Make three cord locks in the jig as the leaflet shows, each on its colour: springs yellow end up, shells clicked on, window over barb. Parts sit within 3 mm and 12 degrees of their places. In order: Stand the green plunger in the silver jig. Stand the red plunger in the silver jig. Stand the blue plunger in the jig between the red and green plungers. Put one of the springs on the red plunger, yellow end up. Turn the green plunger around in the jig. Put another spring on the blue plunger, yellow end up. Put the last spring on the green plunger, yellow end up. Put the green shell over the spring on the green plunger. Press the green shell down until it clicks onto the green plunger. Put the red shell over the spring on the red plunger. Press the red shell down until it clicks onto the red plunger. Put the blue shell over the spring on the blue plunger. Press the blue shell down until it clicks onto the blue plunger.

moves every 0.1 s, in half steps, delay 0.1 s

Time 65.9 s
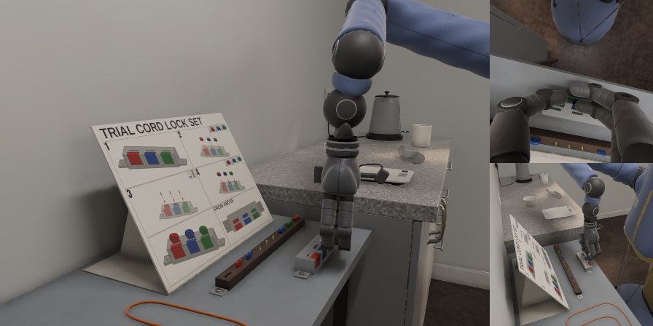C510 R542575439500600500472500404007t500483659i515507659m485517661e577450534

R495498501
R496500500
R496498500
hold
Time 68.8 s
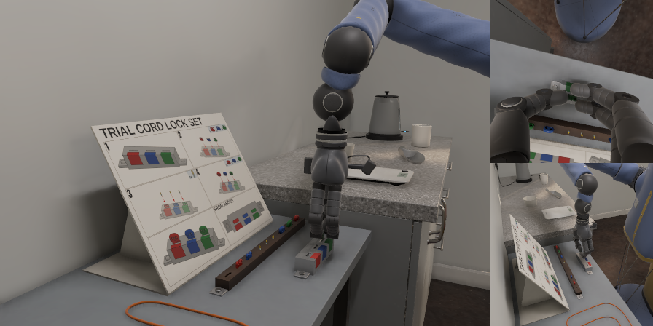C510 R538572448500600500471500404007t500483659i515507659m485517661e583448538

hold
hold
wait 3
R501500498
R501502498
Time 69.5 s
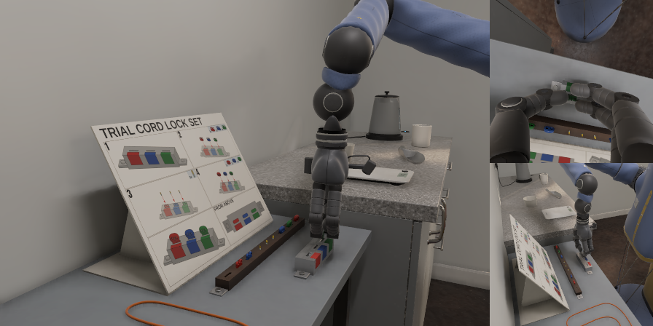C510 R538572448500600500471500404007t500483659i515507659m485517661e583448539

R499502497
hold
R499500497
R501502498
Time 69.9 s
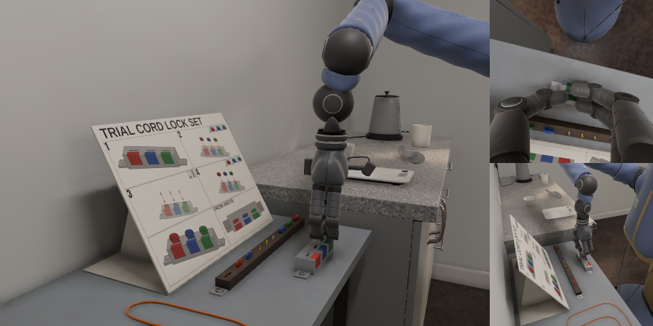C510 R538573448500600500471500404007t500483659i515507659m485517661e582449539

hold
hold
R499500497
hold
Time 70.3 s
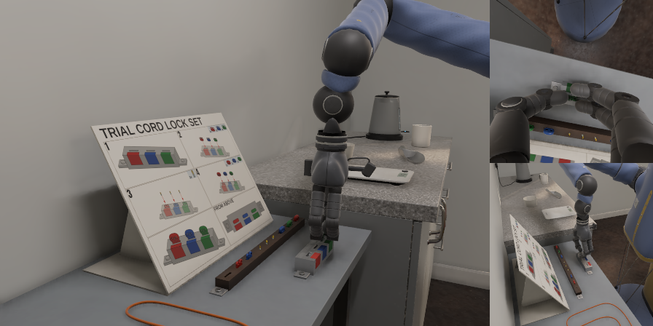C510 R538573448500600500471500404007t500483659i515507659m485517661e582449539

hold
hold
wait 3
R500500496
hold
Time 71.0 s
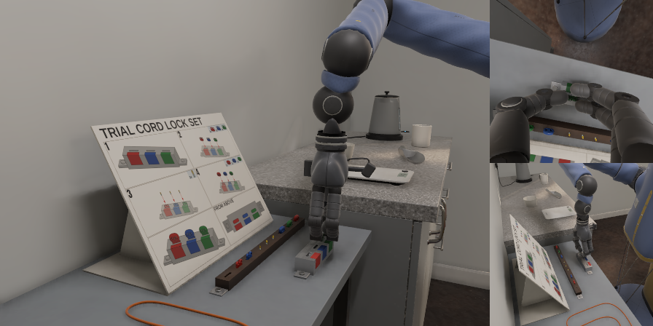C510 R538573448500600500471500404007t500483659i515507659m485517661e582449539

hold
R501500498
hold
R499500497
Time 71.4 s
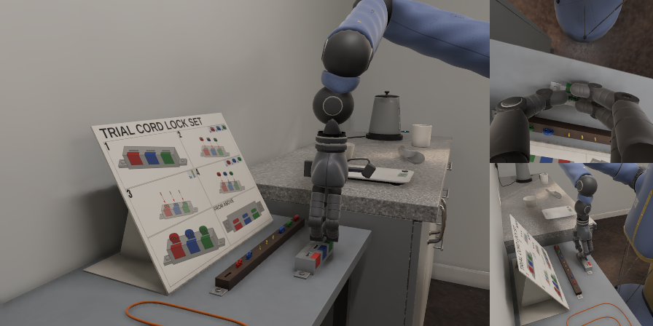C510 R538574448500600500471500404007t500483659i515507659m485517661e582450539

R499500497
hold
hold
hold
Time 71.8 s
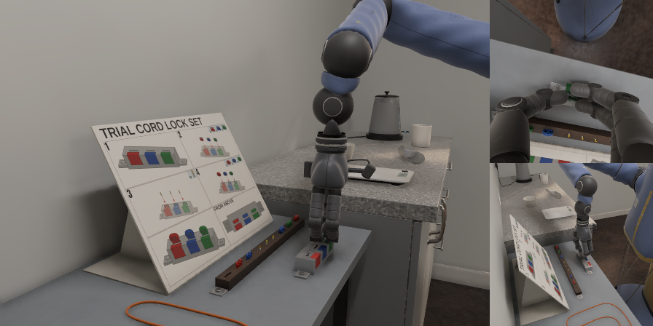C510 R538574448500600500471500404007t500483659i515507659m485517661e582450539

hold
Rt500501500m500497499
Rt500501500m500499500
Rt500498500i500502500m500502500
Rt500497500i500503500m500503500
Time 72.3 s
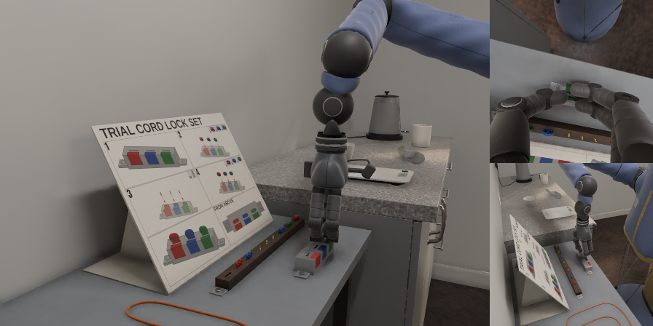C510 R538574448500600500471500404007t500483659i515507659m485517661e582450539

Rt500495500i500506500m500505500
Ri500511501
Rm500501500
Rt500499499m500499499
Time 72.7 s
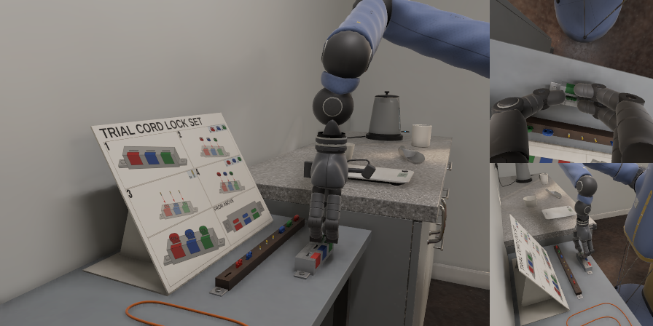C510 R538574448500600500471500404018t500478659i515515659m485522661e582450539

hold
hold
R501494498i500501500
R499486497
R489480491499498502500
